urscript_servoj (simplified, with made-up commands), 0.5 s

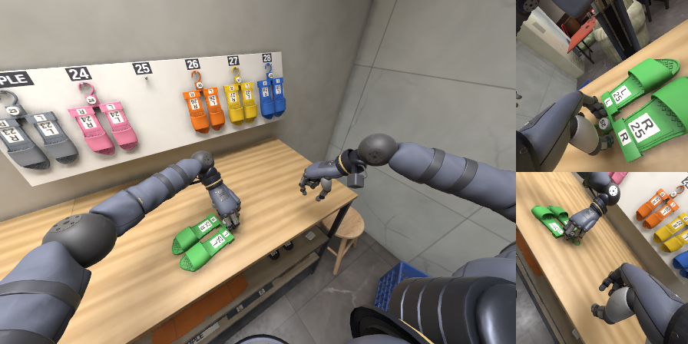R joints 109 95 -105 128 92 -57 -2, 409 -328 132, 0 0 -100, 82 58 0, 16, tips 15 25 125, 15 68 126, 7 43 75, -10 40 66, -21 39 59. L joints 78 -1 -87 51 114 -94 -108, 496 -62 17, 1 -3 -100, 93 36 0, 39, tips 15 -20 124, 24 -74 126, 6 -74 125, -10 -40 66, -21 -39 60. Torso joints 665. Base. Head -22 40. Camera 129 -32 536, 71 -29 -64, -38 -93 0
right: servoj([1.8997, 1.6553, -1.8392, 2.2388, 1.6058, -0.9865, -0.0337])
right: rq_move(213)
right: set_thumb([0.015, 0.025, 0.125])
right: set_index([0.015, 0.068, 0.126])
right: set_middle([0.007, 0.043, 0.075])
right: set_ring([-0.010, 0.040, 0.066])
right: set_little([-0.021, 0.039, 0.059])
left: servoj([1.3539, -0.0180, -1.5191, 0.8891, 1.9936, -1.6433, -1.8797])
left: rq_move(152)
left: set_thumb([0.015, -0.020, 0.124])
left: set_index([0.024, -0.074, 0.126])
left: set_middle([0.006, -0.074, 0.125])
left: set_ring([-0.010, -0.040, 0.066])
left: set_little([-0.021, -0.039, 0.060])
set_torso([0.665])
set_base([0.000, 0.000, 0.0000])
set_head([-0.3848, 0.6969])

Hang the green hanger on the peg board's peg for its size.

right: set_thumb([0.015, 0.024, 0.125])
right: set_index([0.015, 0.069, 0.126])
right: set_middle([0.006, 0.044, 0.074])
right: set_ring([-0.010, 0.041, 0.065])
right: set_little([-0.022, 0.040, 0.059])
left: servoj([1.3502, -0.0179, -1.5197, 0.8907, 1.9902, -1.6395, -1.8804])
left: rq_move(175)
left: set_thumb([0.015, -0.024, 0.124])
left: set_index([0.024, -0.069, 0.125])
left: set_middle([0.006, -0.070, 0.125])
left: set_ring([-0.010, -0.040, 0.067])
left: set_little([-0.021, -0.039, 0.059])
set_base([0.000, 0.000, -0.0002])
set_head([-0.3836, 0.6969])
